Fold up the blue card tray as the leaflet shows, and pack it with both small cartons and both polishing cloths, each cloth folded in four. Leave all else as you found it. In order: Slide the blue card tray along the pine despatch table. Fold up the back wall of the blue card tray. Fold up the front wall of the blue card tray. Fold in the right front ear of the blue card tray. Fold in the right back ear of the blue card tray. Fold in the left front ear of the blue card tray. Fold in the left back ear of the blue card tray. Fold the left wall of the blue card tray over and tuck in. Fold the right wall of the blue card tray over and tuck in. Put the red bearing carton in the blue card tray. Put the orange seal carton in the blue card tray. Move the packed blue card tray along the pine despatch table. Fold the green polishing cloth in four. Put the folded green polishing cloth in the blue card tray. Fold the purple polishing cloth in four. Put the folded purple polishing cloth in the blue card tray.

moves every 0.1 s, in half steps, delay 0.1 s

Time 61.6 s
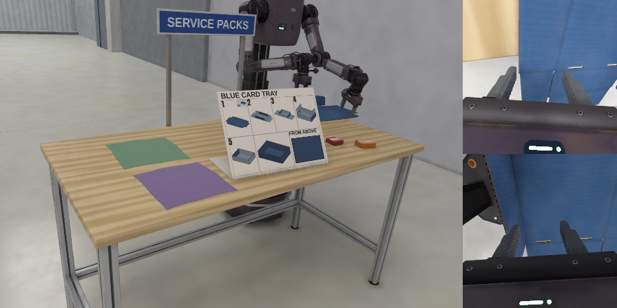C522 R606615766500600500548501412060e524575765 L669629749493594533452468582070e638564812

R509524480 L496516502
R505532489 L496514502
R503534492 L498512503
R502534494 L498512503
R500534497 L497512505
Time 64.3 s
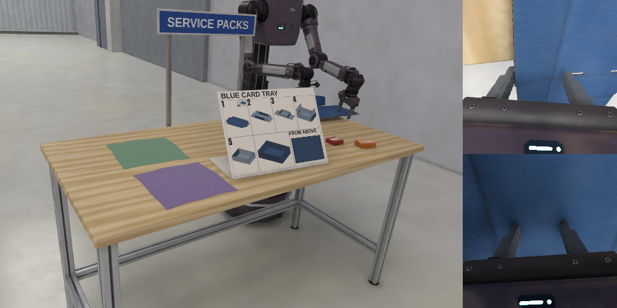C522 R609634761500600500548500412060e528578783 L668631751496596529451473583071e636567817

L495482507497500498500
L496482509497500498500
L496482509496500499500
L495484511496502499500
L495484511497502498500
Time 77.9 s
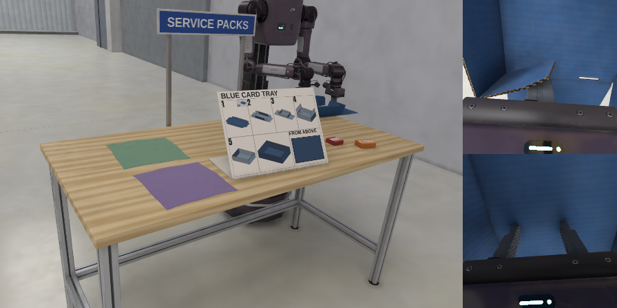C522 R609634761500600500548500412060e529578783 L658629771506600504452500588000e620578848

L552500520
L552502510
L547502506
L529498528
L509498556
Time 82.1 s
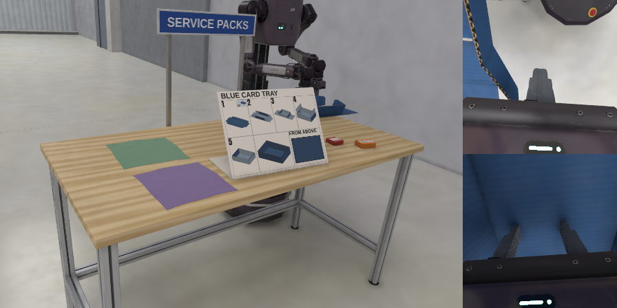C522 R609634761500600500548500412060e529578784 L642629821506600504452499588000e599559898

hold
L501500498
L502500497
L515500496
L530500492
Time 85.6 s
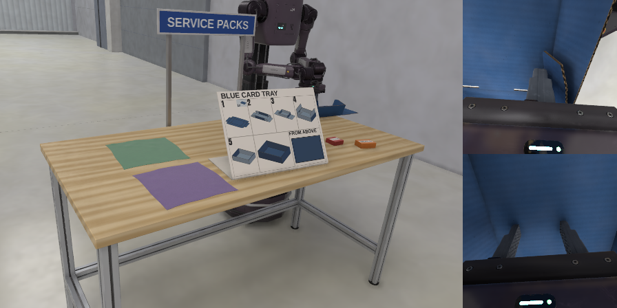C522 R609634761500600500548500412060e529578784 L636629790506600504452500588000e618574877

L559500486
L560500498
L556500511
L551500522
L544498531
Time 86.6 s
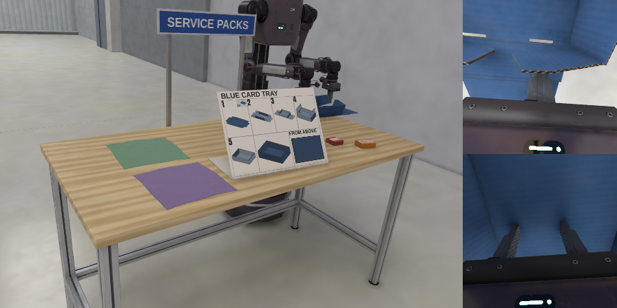C522 R609634761500600500548500412060e529578784 L658626796506600504452499588000e609575871

hold
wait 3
L501500496
hold
L501500498
hold
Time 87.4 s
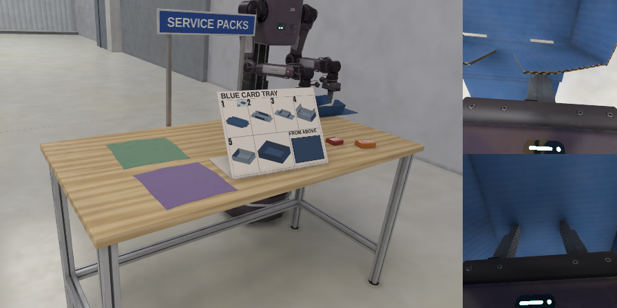C522 R609634761500600500548500412060e529578784 L658626796506600504452499588000e610575871

hold
R496512502 L511472498e503502492
R493496500500500500480e498500489 L522444496500500500514e503506482
R485472490e488498465 L515442493500500500510e503506478
R480446481500500500460e478492448 L500452493500500500520e506504482
R473448473e476490451 L493456493
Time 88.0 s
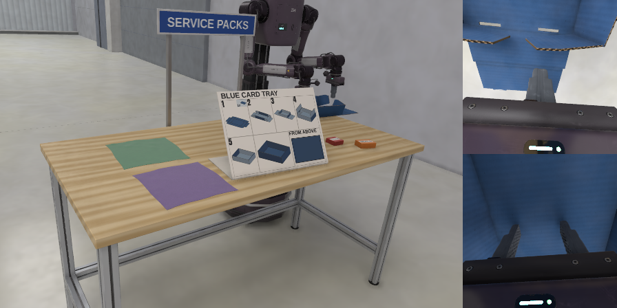C522 R608630759500600500548500412060e528578779 L662616795506600504452499587006e610576868

R473460466500500500460e480492466 L493460490500500500525
R475466463500500500460e484494474 L483474478
R477468459500500500471e486492475 L470490466500500500540
R481470447e493494478 L463496462
R485470435e502494480 L463498462500500500518
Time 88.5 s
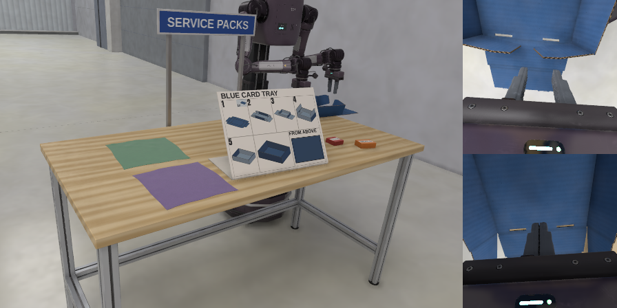C522 R601619749500600500548500412000e521576769 L657609788506600504452500588044e613577864

R487472432e507494480 L462502461
R489476433e511494481 L457506460499500502505
R495484438 L457508460
R502494445 L459508461498500503500
R507500449 L463520469
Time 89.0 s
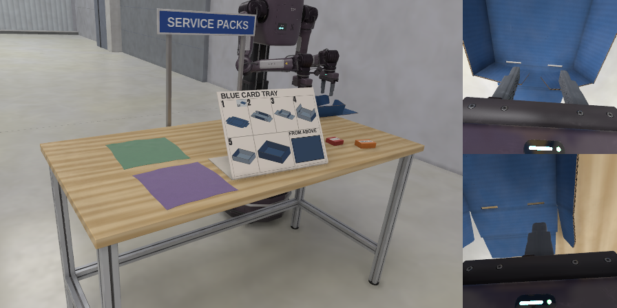C522 R599613730500600500548500412000e523574764 L646610777505600504452499588060e617578859

R508500447 L466534476498500503500
R510498448 L469538478
R510500448 L469538478
R510506451 L478538487498500503500
R512510452 L485538494497500505500
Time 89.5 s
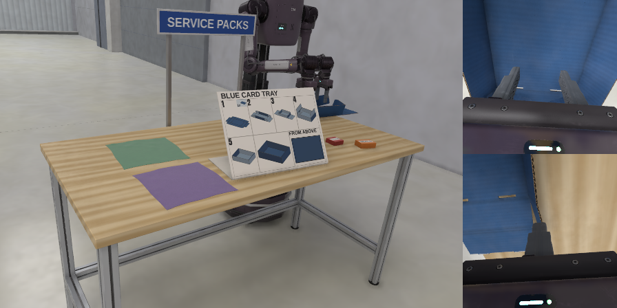C522 R601613715500600500548500412000e532573762 L637619770503600503452499587060e618578856

R512512455 L488538496495500504500
R512516459 L490538497496500502500
R507538476 L496540499
R502560494 L499542502
R495564507 L499532502
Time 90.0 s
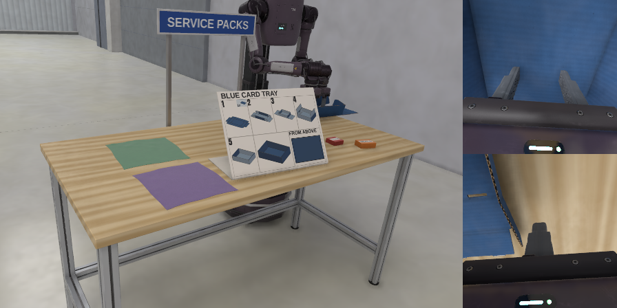C522 R604621705500600501548501412000e542572763 L635631768500600500451500587060e616578857

R493554510 L499522502
R495532507 L499516502
L499522502
L499524502
hold
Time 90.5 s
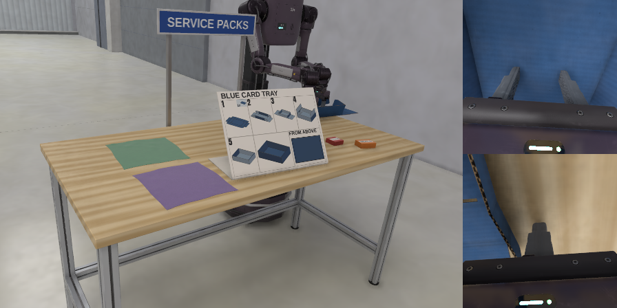C522 R603630706500600500548500412000e546573769 L635634768500600500451500587060e616578857

hold
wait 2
R501500498
R502498497
Re508498496
R498500499
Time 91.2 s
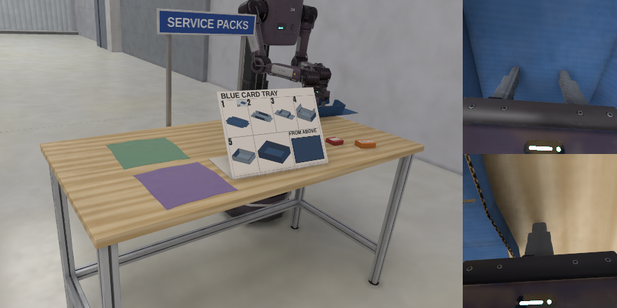C522 R604630706500600500548500412000e546572769 L635634768500600500452500587060e616578856

hold
R497500500
R487500505
R475500511
R466500520
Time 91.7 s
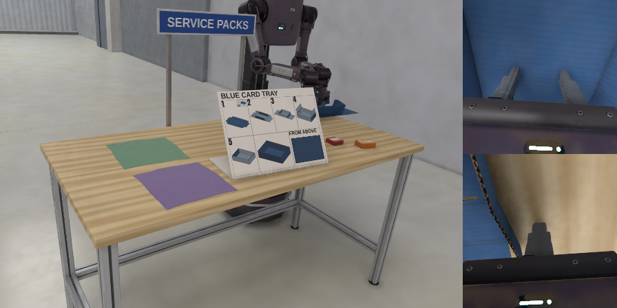C522 R601630707500600500548500412000e544573770 L635634768500600500452500587060e616578856

R465500529
R467500536
R471500541
R475500546
R481502548
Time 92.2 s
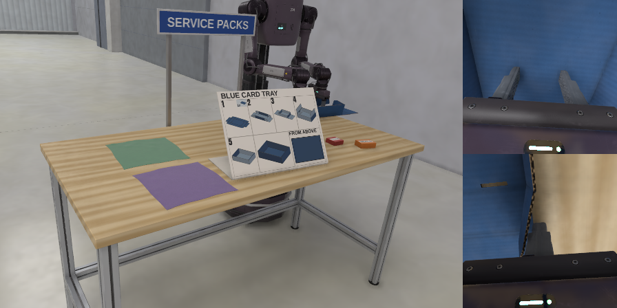C522 R592630717500600500548500412000e532577776 L635634768500600500452500587060e616578856

R488502551
R496500554
R506500551
R513500544
R522500538
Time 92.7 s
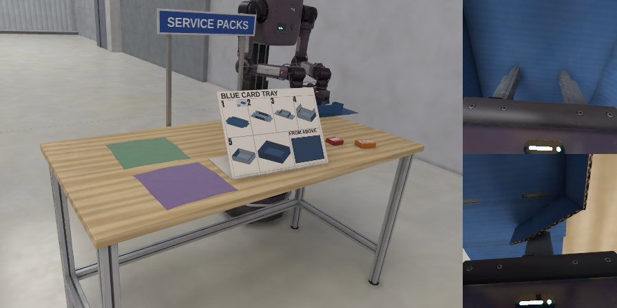C522 R592630730500600500548500412000e525578779 L635634768500600500452500587060e616578856

R529500535e510498493
R532500528e517498493
R532500520e521500495
R536500516
R539500511
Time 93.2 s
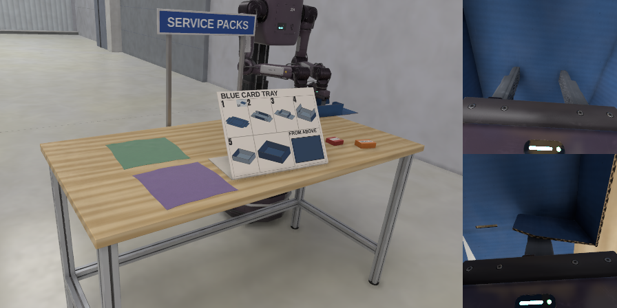C522 R599630738500600500548500412000e527577778 L635634768500600500452500588060e616578856

R541504505
R542508500
R543508494
R541506487
R534504483
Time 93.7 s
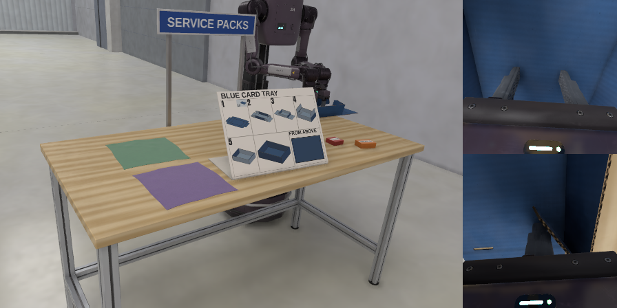C522 R612632738500600500548500412000e540576778 L635634768500600500452500588060e616578856

R525502486
R516498487
R511498491
R507500493
hold
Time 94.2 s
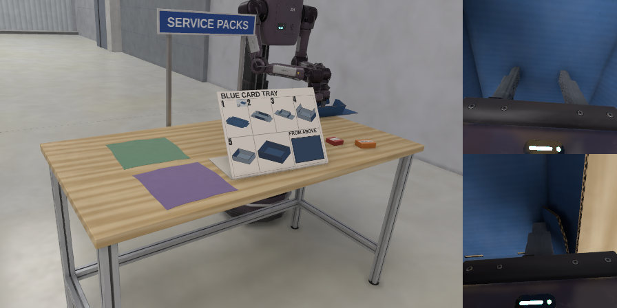C522 R616632735499600500548501412000e545575778 L635634768500600500452500587060e616578856

hold
hold
hold
R484500508
R463498521
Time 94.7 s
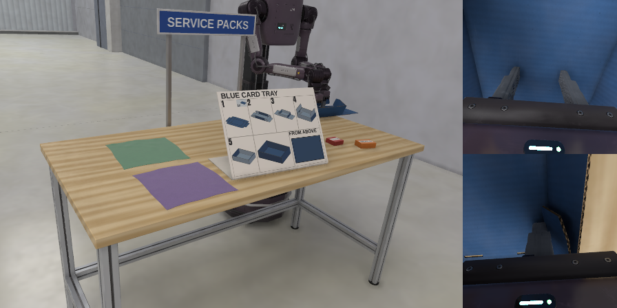C522 R616632735500600500548500412000e545575777 L635634768500600500451500587060e616578856

R445494522
R439492513
R441494500
R445498488
R449500476e468502500
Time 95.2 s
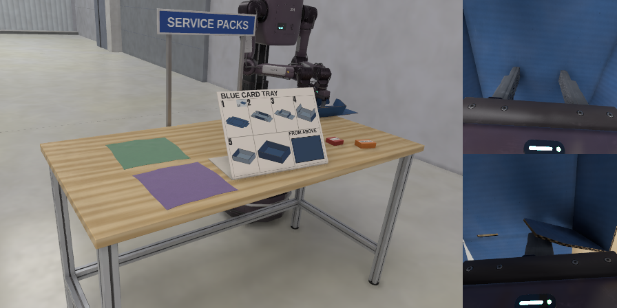C522 R600630738500600500548500412000e527577779 L635634768500600500451500587060e616578856

R454500468e480500498
R466500461e491500499
R472500463
R463498491
R446496521
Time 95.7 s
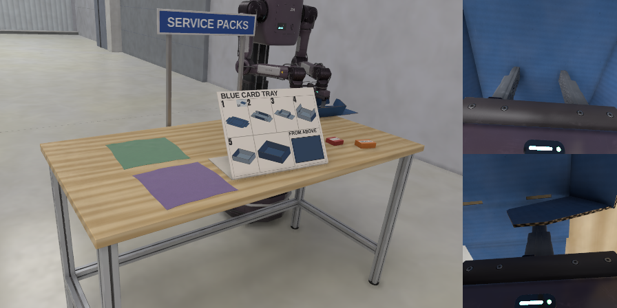C522 R590630730500600500548500412000e525578779 L635634768500600500451500587060e616578856

R440494533
R445494532
R469498520
R491500506
hold
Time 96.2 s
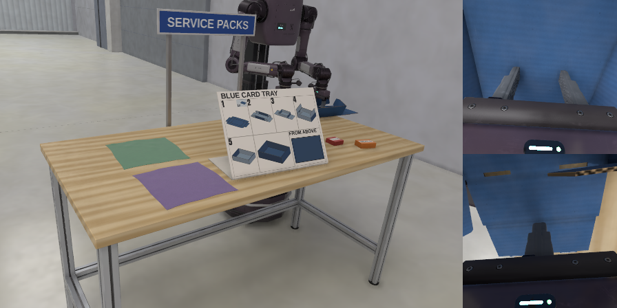C522 R578629737500600500548499412000e511577784 L635634768501600500451500587060e617578856

hold
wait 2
R502502501
hold
hold
R500500500
